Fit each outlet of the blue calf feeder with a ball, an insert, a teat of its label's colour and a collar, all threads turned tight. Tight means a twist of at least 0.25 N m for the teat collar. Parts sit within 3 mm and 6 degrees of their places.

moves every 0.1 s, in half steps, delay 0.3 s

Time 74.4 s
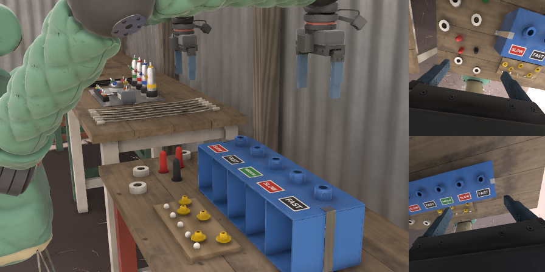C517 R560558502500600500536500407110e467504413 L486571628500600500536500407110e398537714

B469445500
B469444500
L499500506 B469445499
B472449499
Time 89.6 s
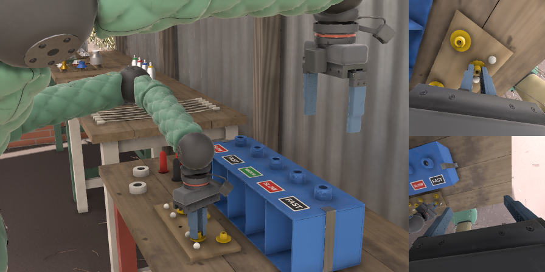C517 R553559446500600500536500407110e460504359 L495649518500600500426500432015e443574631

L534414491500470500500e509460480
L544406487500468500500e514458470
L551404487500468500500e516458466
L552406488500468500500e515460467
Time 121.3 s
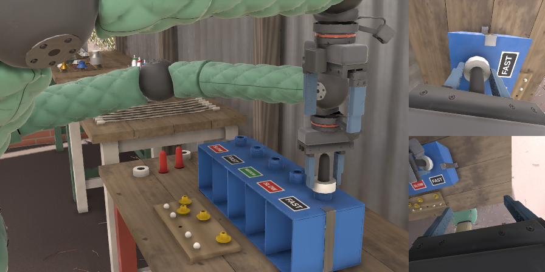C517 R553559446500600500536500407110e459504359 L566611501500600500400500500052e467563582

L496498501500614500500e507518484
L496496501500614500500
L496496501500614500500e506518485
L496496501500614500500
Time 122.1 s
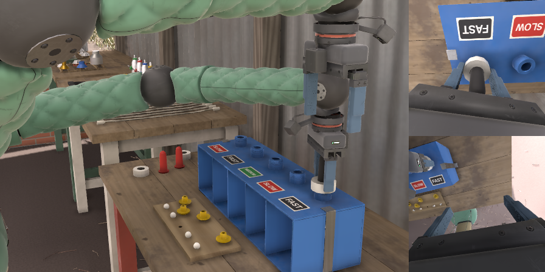C517 R553559446500600500536500407110e459504359 L566611501500600500510500600052e468568582

L496496501500516500500
hold
hold
hold
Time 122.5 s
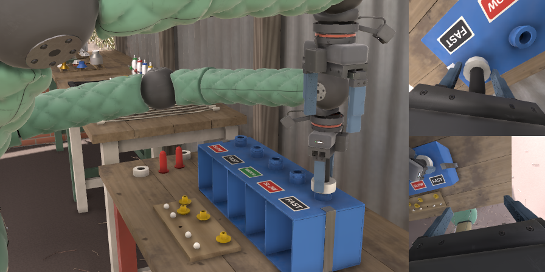C517 R553559446500600500536500407110e459504359 L566611501500600500549500587063e468569582

hold
hold
L497496503500454500500e505500483
L497496503500406500500
L498496501500388500500e503502485
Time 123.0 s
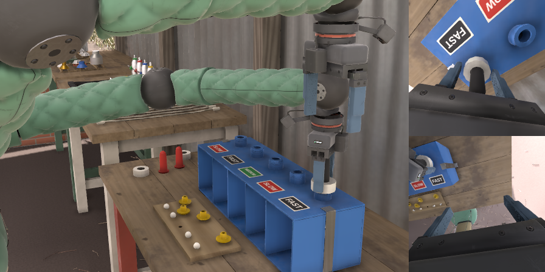C517 R553559446500600500536500407110e459504359 L566611501500600500549500587063e468569582

L497498500500386500500
L497496500500386500500e505498481
L496498501500384500500
L497494503502384499500e503498485
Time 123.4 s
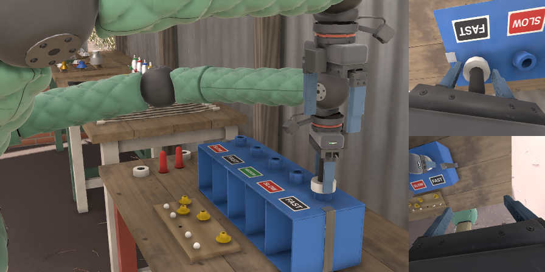C517 R553559446500600500536500407110e460503359 L566611501499600500479500598063e468567582

L497496503502386499500
L497496500500384500500e503496482
L497498500500386500500
L498494501500386500500
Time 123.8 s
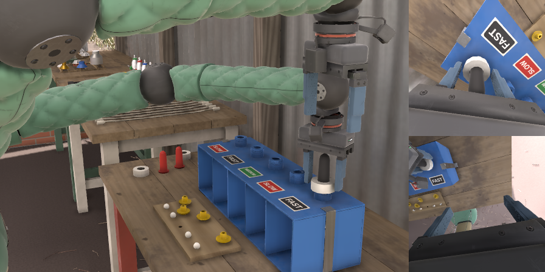C517 R553559446500600500536500407110e460503359 L566611501500600500413500549063e468565582

L497496503499384498500e506500485
L497498503499384498500
L496496501500386500500e505496481
L496498501500388500500
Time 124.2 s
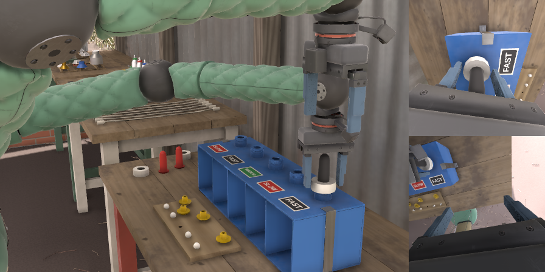C517 R553559446500600500536500407110e459504359 L566611501500600500405500468063e467563582

L498496501500388500500e503498482
L498496501500386500500
L498496501500384500500e504494479
L496498501500386500500
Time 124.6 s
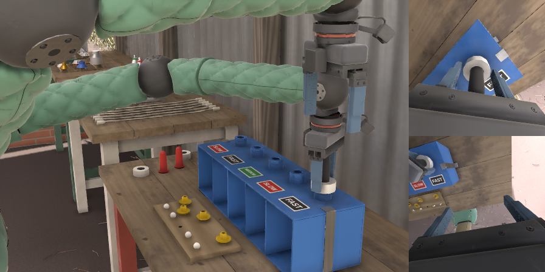C517 R553559446500600500536500407110e460504359 L566611501500600500459500409063e467560582

L496494501500386500500e504492479
L496496501500384500500
L497494500499386498500
L497498500499386498500e505498481
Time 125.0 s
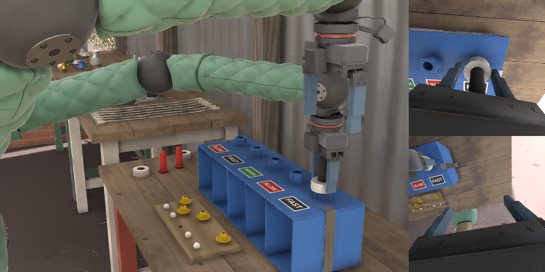C517 R553559446500600500536500407110e460504359 L566611501499600500541501409063e466556581

L497498503500390500500
L497496503500400500500e505494478
L496496501500420500460
L497494500500450500460
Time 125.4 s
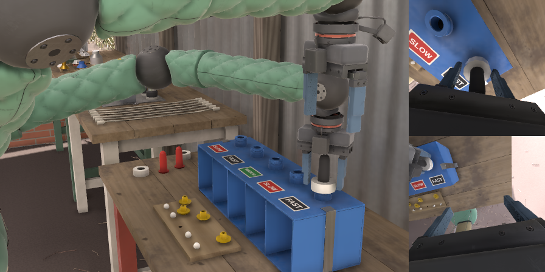C517 R553559446500600500536500407110e460504359 L566611501500600500595500468063e465553580

L498498501500478500460
L496498501500494500490
L496498501500500500490
L496498501500500500490
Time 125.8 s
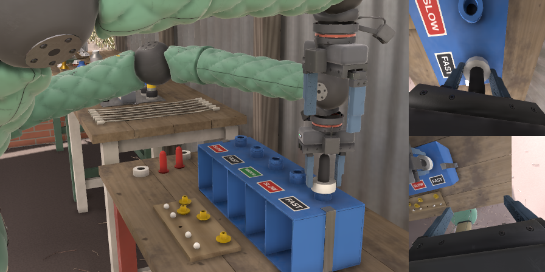C517 R553559446500600500536500407110e460504359 L566611501500600500600500508052e465551579

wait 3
L496498501500546500500e509518485
L496498501500594500500
L496498501500614500500e512534490
L496498501500614500500
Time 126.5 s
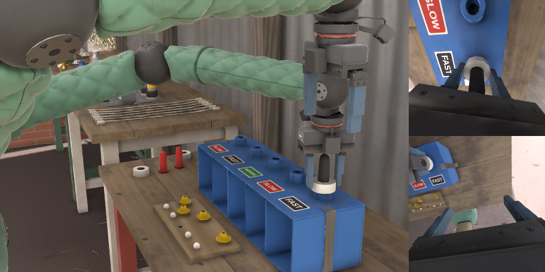C517 R553559446500600500536500407110e460504359 L566611501500600500600500497052e465551579

L496498501500614500500e511532488
L496498501500616500500
L496498501500614500500e510528487
L496498501500616500500
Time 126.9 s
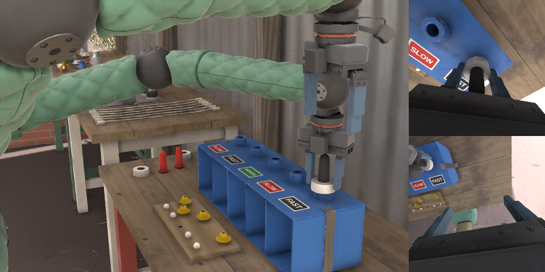C517 R553559446500600500536500407110e459504359 L566611501500600500565500424052e466555581

L496498501500616500500e510530487
L496498501500618500500
L496498501500616500500e511528486
L496498501500614500500
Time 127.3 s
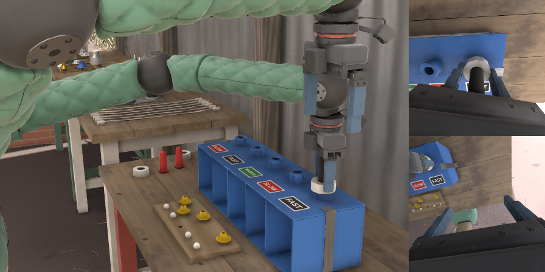C517 R553559446500600500536500407110e459504359 L566611501500600500488500401052e466559581

L496498501500616500500e510524484
L496498501500616500500
L496498501500614500500e510524484
L496498501501616502500
